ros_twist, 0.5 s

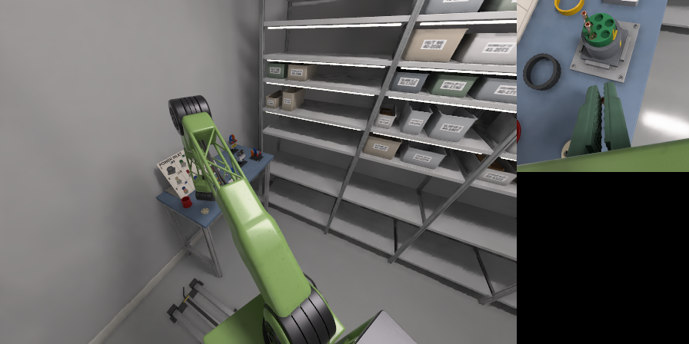R 880 -76 85, 56 -39 -73, -58 -82 0, 6. Base. Camera 12 148 939, 66 -43 -61, -54 -84 0

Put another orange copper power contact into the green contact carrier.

twist: {linear: {x: 0.071, y: -0.093, z: 0.058}, angular: {x: 0.00, y: 0.01, z: -0.20}}
gripper: {position: 0.000}
cmd_vel: {linear: {x: 0.000, y: 0.000}, angular: {z: 0.000}}
